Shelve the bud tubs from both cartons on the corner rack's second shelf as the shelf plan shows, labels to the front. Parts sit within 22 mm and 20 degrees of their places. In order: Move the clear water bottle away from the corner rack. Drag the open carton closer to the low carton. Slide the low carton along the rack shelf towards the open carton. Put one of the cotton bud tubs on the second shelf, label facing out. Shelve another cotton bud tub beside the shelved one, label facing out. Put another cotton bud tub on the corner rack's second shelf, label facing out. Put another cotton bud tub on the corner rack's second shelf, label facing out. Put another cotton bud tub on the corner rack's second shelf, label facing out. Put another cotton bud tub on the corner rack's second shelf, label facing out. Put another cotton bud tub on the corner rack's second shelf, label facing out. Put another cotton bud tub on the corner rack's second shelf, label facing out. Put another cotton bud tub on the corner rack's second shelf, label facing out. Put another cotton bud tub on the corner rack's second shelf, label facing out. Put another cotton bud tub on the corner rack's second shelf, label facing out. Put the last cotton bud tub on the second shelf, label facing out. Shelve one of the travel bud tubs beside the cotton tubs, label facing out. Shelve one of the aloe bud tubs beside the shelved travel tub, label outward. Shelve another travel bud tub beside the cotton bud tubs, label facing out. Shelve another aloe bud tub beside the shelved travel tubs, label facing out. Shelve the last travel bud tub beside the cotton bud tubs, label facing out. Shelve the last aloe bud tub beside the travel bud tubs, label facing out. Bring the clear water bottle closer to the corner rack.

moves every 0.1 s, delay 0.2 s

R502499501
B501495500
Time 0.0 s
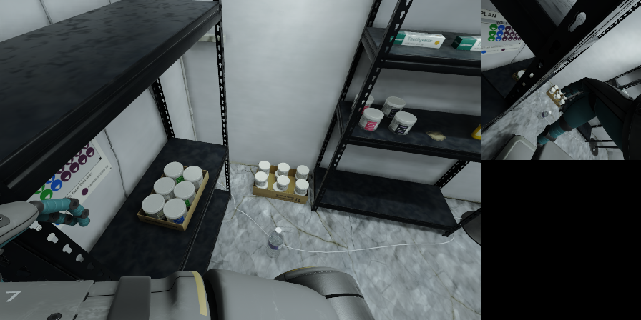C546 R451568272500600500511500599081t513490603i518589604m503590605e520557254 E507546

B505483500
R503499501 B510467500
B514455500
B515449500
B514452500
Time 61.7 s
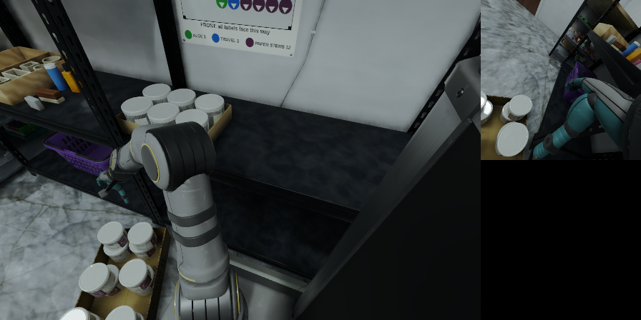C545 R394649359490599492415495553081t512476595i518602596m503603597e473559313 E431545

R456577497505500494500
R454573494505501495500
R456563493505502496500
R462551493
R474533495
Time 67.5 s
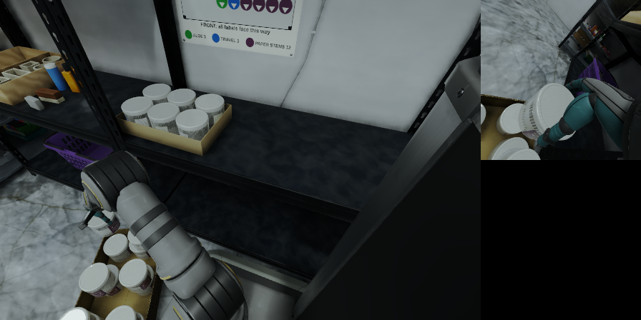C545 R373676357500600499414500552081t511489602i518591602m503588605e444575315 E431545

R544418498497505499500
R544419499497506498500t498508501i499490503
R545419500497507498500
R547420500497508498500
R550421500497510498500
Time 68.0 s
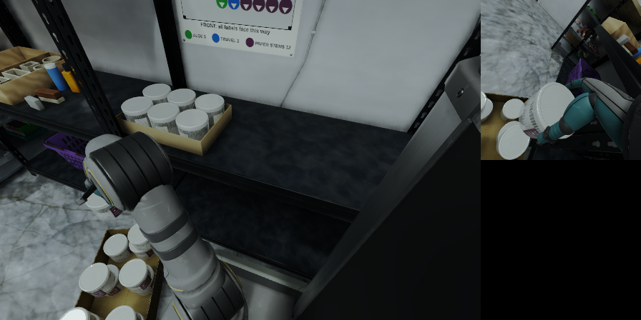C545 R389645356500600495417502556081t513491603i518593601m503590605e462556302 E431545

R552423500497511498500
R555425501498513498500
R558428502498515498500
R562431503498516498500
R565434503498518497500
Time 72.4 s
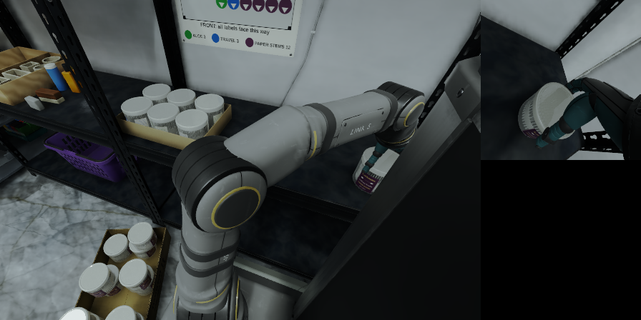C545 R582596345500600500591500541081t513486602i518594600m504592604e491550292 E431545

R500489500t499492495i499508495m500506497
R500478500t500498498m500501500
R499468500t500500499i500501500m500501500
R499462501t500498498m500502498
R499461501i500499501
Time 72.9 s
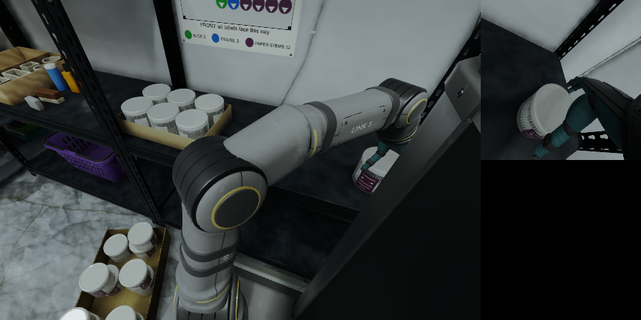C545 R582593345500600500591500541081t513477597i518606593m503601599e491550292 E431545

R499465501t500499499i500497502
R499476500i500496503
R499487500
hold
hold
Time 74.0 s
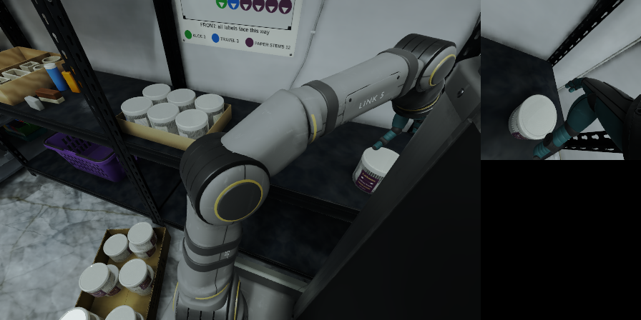C545 R582579345500600500591500541081t513477596i518602596m503603597e492551295 E431545

R489500504 B491500500
R487500505 B490500500
R485499506 B488500499
R483499507 B487500499
R481499507 B485500499
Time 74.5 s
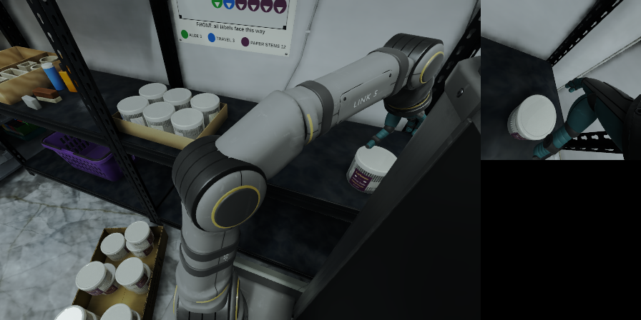C545 R583578342500600500591500541081t513477596i518602596m503603597e495550289 E431545

R479500508 B484499500
R479500508 B483499500
R478500509 B483500500
R478499508 B483500499
R477499508 B483500499
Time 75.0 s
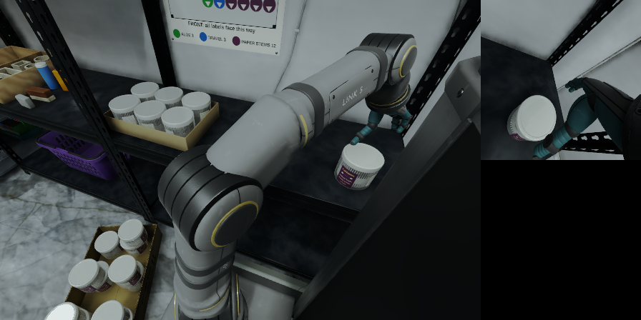C545 R574578345500600500591500540081t513477596i518602596m503603597e491548284 E431545

R478499509500499500500 B483500499
R478499508 B484500500
R479500508 B484500500
R480499507 B485500500
R482500507 B487500499
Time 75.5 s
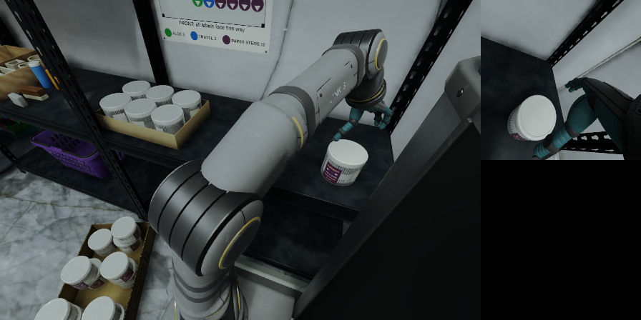C545 R565579349500600500591500541081t513477596i518602596m503603597e491549279 E431545

R483499507 B489500499
R485500506 B490500499
R488500504 B491500500
R490500503 B493499500
R492499503 B495500500
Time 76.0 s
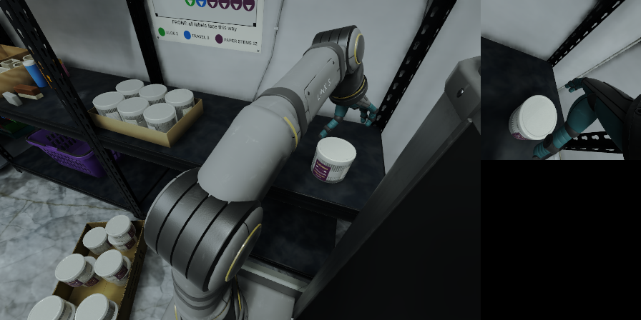C546 R558579351500600500591500541081t513477596i518602596m503603597e490549276 E431545

hold
hold
hold
hold
hold
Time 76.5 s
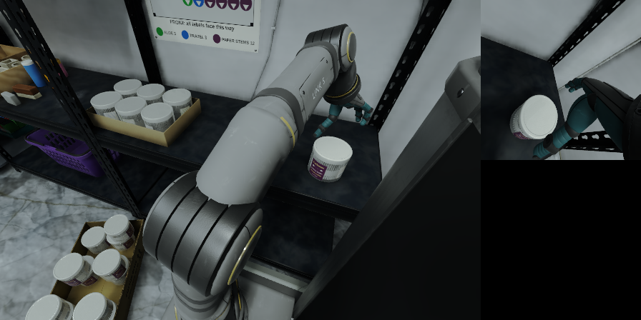C545 R556577353500600500591500541081t513477596i518602596m503603597e492547275 E431545

R499498500
R499494500e500495500
R499488500e500488500
R500481501e500480500
R500474501e500475501
R499467501e500472502
R499466500e500471501
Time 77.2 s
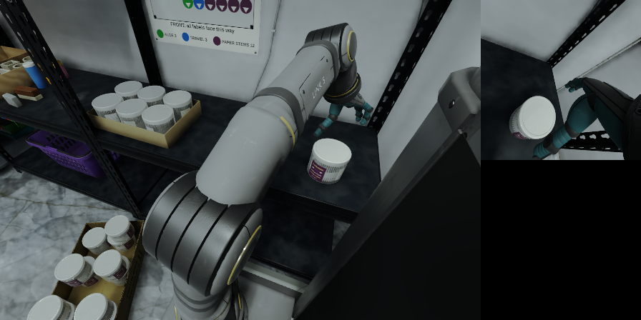C546 R555578352500600500591500541081t513477596i518602596m503603597e490548275 E431545

R499466500e500471501
R499470500e500471500
R500471500e500471500
R500471500e500471500
R500471500e500471500
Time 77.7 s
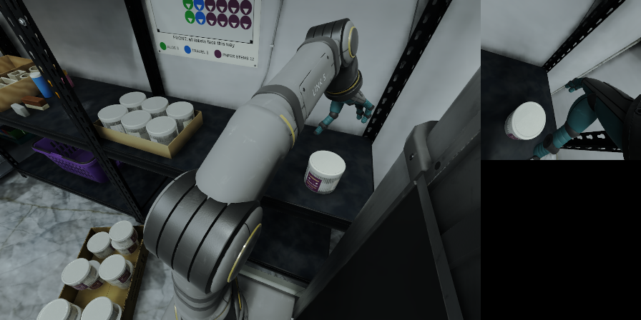C545 R554579350500600500591500540081t513477596i518602596m503603597e489551274 E431545

R499470501e500471500
R499470501e500471500
R499470501e500471500
R499471500e500471500
R499471500e500471500
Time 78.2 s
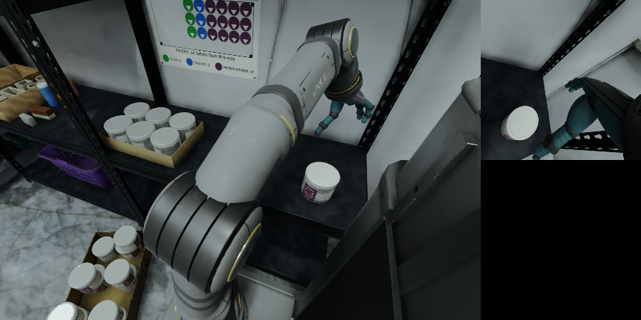C545 R558576355500600500591500541081t513477596i518602596m503603597e493548277 E431545

R499472500e500471500
R499472501e500471500
R499472501e500471500
R499473501e500471499
R499477500e500472498
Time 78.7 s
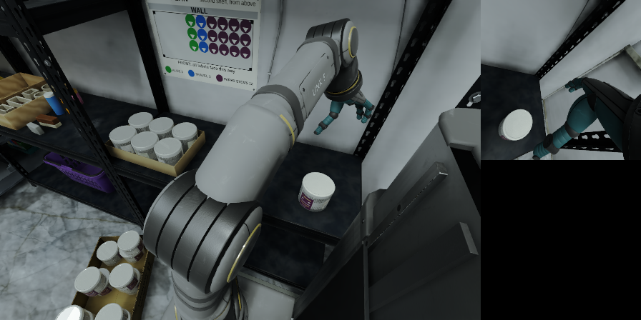C545 R554575351500600500591500541081t513477596i518602596m503603597e490547274 E431545

R499484500e500479498
hold
hold
hold
hold
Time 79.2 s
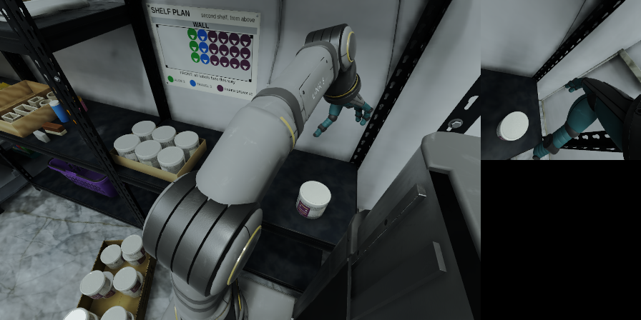C545 R556578354500600500591500542081t513477596i518602596m503603597e492548276 E431545

R500519501500499500500
R500540501500498500500
R501564501500497500500
R500577501500496500500
R500585501500496500500
R499586500500495500500
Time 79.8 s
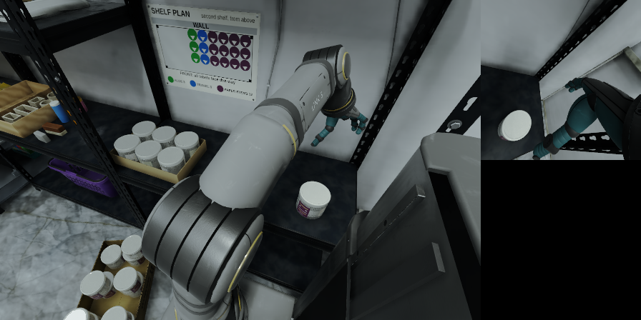C545 R557588354500600500590500543081t513477596i518602596m503603597e492548274 E431545

R499577499
R499563499501497500500
R499540500501498500500
R499521500
hold
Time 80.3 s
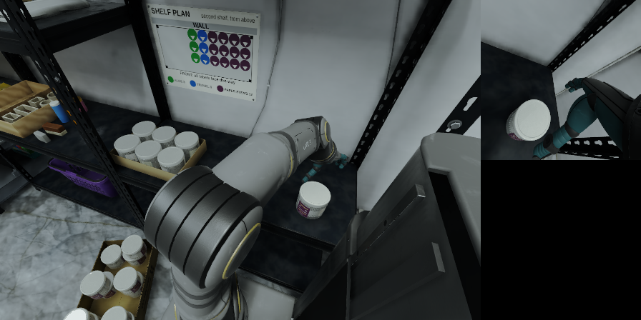C544 R560618356500600500588500548081t513477596i518602596m503603597e495547280 E431545

hold
hold
hold
R499514500
R499528500
R500539500
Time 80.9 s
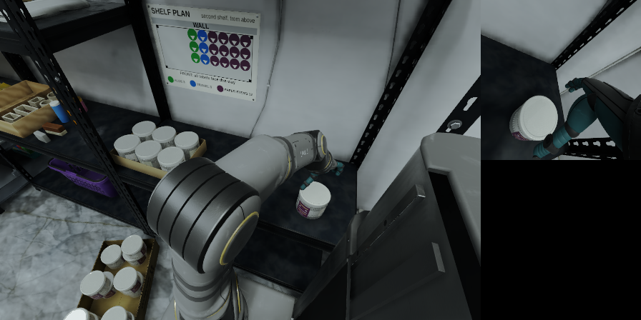C545 R557625354500600500587500549081t513477596i518602596m503603597e492548281 E431545

R500540500
R500534500
R500527500t500502502i500497502m500498502
R500517500t500505503i500495503m500495503
R499510500t500505503i500495503m500495503
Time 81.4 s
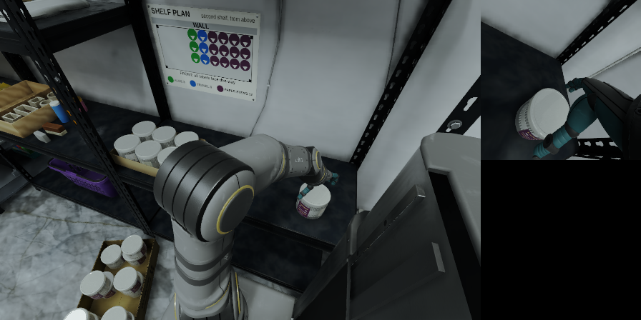C545 R557637354500600500587500549081t513477596i518602596m503603597e491549289 E431545

Ri500496503m500495503
Ri500496503m500496503
Rt500501501i500496503m500496503
Rt500502501i500499500m500495503
Rt500502501i500500499m500495502
